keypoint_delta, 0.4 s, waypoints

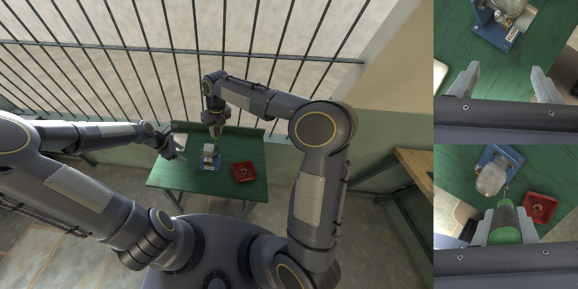R -2 463 429, 0 100 0, 85 0 53, 29. L -163 570 388, 47 87 17, 35 0 -94, 70. Base. Head 9 52. Camera 1534, 0 79 61, 100 0 0

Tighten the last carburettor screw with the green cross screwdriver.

R500503499507500543495499458 L500500500 B500500500
